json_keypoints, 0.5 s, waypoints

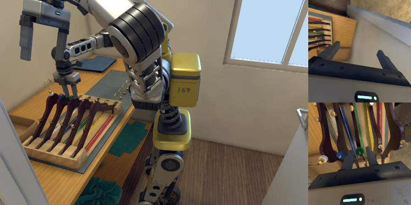R 462 -53 605, 0 0 -100, -98 19 0, 36. L 302 305 957, 19 35 -92, 12 92 37, 110. Base. Camera -26 798 1166, 8 -83 -56, -99 -10 0
{"right": {"points": [462.4, -53.4, 725.3, 489.5, -58.2, 605.3, 434.9, -47.7, 605.4]}, "left": {"points": [279.4, 263.2, 1067.6, 309.7, 364.9, 981.7, 293.8, 245.4, 933.1]}, "base": [0.0, 0.0, 0.000]}

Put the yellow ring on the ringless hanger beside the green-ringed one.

{"right": {"points": [436.6, -133.6, 751.4, 463.7, -138.5, 631.3, 409.1, -127.9, 631.5]}, "left": {"points": [279.3, 263.3, 1067.6, 309.5, 364.9, 981.8, 293.6, 245.4, 933.1]}, "base": [-0.1, 0.1, 0.000]}
